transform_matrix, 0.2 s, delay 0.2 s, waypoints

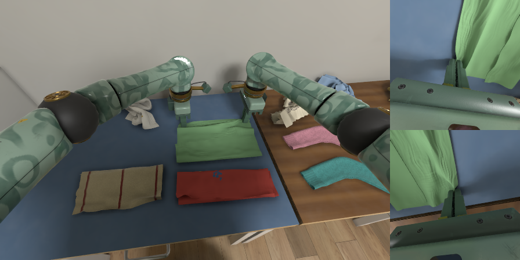R 616 -187 793, -5 0 -100, 99 10 -4, 2. L 595 43 793, -6 -1 -100, -99 -11 6, 2. Base. Head 0 52. Camera 172 0 1292, 62 0 -79, 0 -100 0
right matrix: -0.096 0.994 -0.045 0.616 0.995 0.096 0.000 -0.187 0.004 -0.045 -0.999 0.793; gripper: 0.002
left matrix: 0.110 -0.992 -0.056 0.595 -0.994 -0.110 -0.012 0.043 0.006 0.057 -0.998 0.793; gripper: 0.002
base: 0.000 0.000 0.000
head: 0.002 0.907

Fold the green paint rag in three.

right matrix: -0.093 0.994 -0.050 0.612 0.996 0.093 -0.001 -0.188 0.003 -0.050 -0.999 0.790; gripper: 0.004
left matrix: 0.107 -0.993 -0.058 0.591 -0.994 -0.106 -0.024 0.043 0.018 0.061 -0.998 0.791; gripper: 0.004
head: 0.002 0.908
